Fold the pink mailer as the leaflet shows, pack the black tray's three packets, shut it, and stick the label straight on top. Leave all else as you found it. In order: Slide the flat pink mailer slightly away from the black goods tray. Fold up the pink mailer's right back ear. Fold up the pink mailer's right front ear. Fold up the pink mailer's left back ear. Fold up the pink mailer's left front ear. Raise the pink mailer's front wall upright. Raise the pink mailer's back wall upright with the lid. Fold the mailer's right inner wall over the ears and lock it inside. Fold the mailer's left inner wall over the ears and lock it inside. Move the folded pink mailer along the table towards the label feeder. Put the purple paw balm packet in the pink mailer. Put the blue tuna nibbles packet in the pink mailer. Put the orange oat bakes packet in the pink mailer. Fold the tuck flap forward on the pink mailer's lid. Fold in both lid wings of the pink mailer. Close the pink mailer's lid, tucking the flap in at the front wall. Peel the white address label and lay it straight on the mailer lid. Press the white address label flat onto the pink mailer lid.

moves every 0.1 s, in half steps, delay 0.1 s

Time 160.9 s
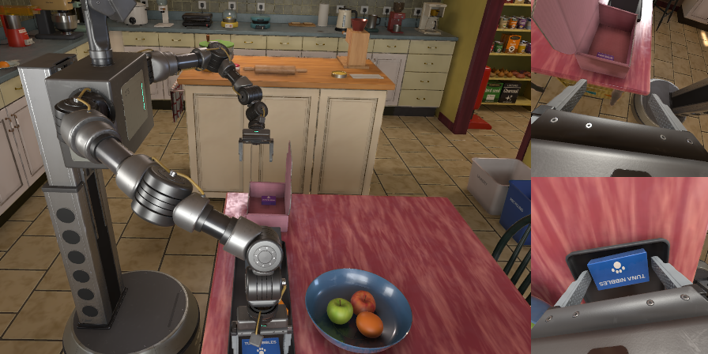C529 R501706408500600500400500492107e448608425 L493680609501567425400500499110e447597691

R500500500500500500497
hold
R500500500500500500497
hold
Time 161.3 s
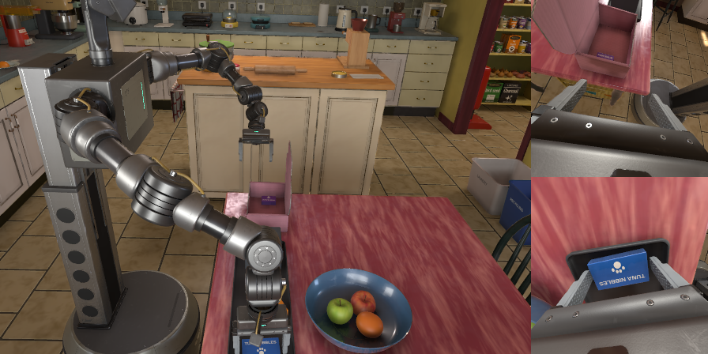C529 R501706408500600500400500492102e448608425 L493680609501567425400500499110e447597691

R500498500500500500497
hold
R500500500500500500497
hold
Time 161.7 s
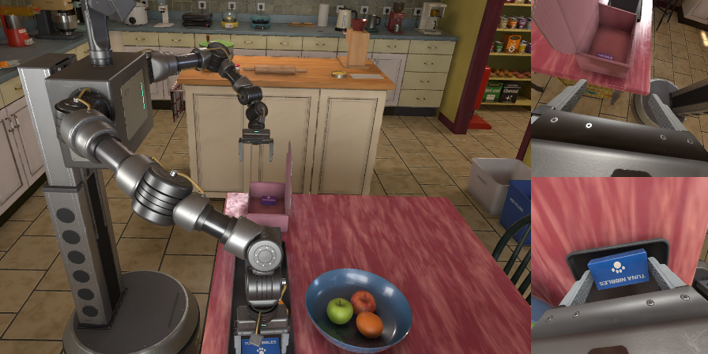C529 R501706408500600500400500492096e448608425 L493680609501567425400500499110e447597691

R500500500500500500497
hold
R500500500500500500497
hold
R500492500
